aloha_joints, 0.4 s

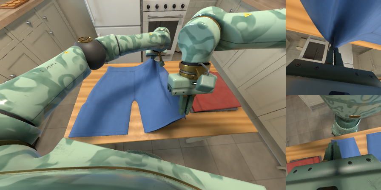R joints 120 25 -102 117 -86 108 -144, 324 -93 208, -44 -14 -89, -27 96 -1, 5. L joints 94 3 -92 55 76 -87 101, 719 58 105, 54 18 -82, -28 96 2, 5. Torso joints 239. Base. Camera 177 14 498, 52 11 -85, 20 -98 0
[1.643, 0.053, -1.601, 0.953, 1.326, -1.520, 1.755, 0.04, 2.090, 0.437, -1.774, 2.034, -1.506, 1.885, -2.513, 0.04, 0.239, 0.000, 0.000, 0.000]

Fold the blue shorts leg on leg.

[1.650, 0.059, -1.598, 0.965, 1.335, -1.532, 1.760, 0.04, 2.083, 0.346, -1.730, 1.980, -1.467, 1.893, -2.471, 0.00, 0.239, 0.000, 0.000, 0.000]
